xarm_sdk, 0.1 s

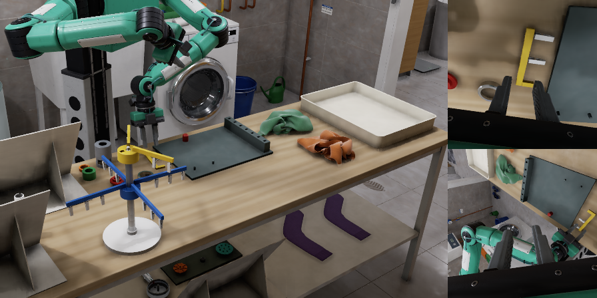R 592 -341 463, 0 74 -67, 1 -67 -74, 28. L 394 -248 77, 23 -14 -96, 52 85 0, 31. Base. Camera 1460 -1649 1017, -42 77 -48, 87 50 4
right.set_servo_cartesian([592.2, -341.5, 463.5, -132.3, -0.4, 0.2])
right.set_gripper_position(215)
left.set_servo_cartesian([393.8, -248.2, 76.8, 179.8, 15.3, 148.3])
left.set_gripper_position(238)
base.move(0.0, 0.0, 0.0)

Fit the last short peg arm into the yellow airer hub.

right.set_servo_cartesian([592.3, -341.0, 463.7, -132.3, -0.4, 0.2])
left.set_servo_cartesian([395.7, -248.6, 68.8, 180.5, 15.4, 148.5])
base.move(0.0, -0.1, 0.0)
